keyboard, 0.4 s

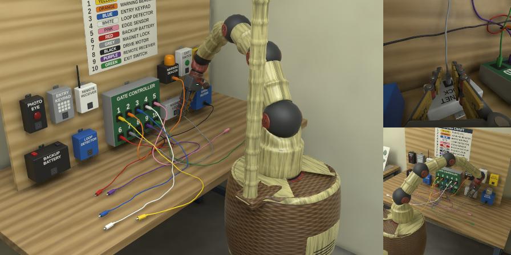R -43 897 2047, -33 93 -14, -63 -33 -70, 23. Base. Camera 1733, 0 43 90, 100 0 0

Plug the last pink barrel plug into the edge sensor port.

> d34 r4 s27 i1 e14 l3
